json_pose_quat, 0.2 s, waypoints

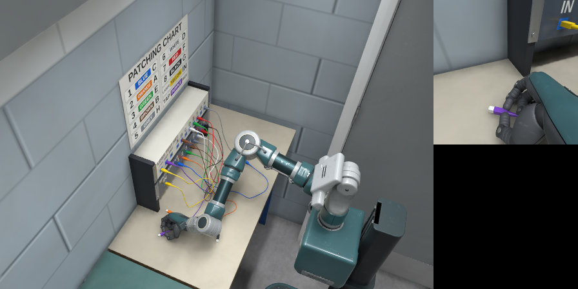R 602 89 0, 45 43 -78, 76 -64 9, 0, tips 18 36 106, 19 54 108, 6 45 63, -9 41 57, -21 41 52. Base. Camera 146 774 1345, 25 -65 -72, -92 -39 4
{"arm": {"position": [0.602, 0.089, 0.000], "rotation": [0.099, -0.849, -0.414, -0.313], "gripper": 0.000, "thumb": [0.018, 0.036, 0.106], "index": [0.019, 0.054, 0.108], "middle": [0.006, 0.045, 0.063], "ring": [-0.009, 0.041, 0.057], "little": [-0.021, 0.041, 0.052]}, "base": [0.000, 0.000, 0.000]}

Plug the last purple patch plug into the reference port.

{"arm": {"position": [0.600, 0.089, 0.014], "rotation": [0.099, -0.849, -0.413, -0.314], "thumb": [0.019, 0.044, 0.103], "index": [0.020, 0.046, 0.104], "ring": [-0.011, 0.042, 0.056]}}
